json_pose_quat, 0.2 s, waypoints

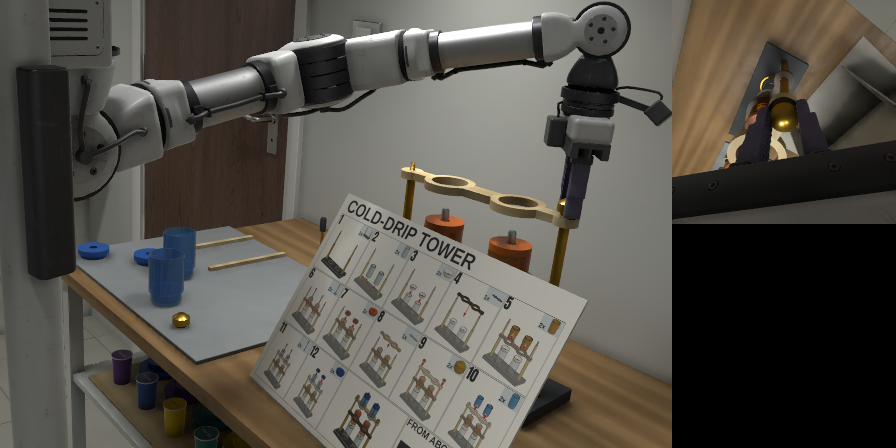R 724 -404 302, 0 0 -100, -86 -51 0, 27. Base. Camera -218 -710 548, 77 56 -30, 60 -79 8
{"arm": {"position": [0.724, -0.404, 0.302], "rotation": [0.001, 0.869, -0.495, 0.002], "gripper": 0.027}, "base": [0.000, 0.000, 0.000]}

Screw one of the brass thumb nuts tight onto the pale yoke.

{"arm": {"position": [0.723, -0.404, 0.303], "gripper": 0.037}}
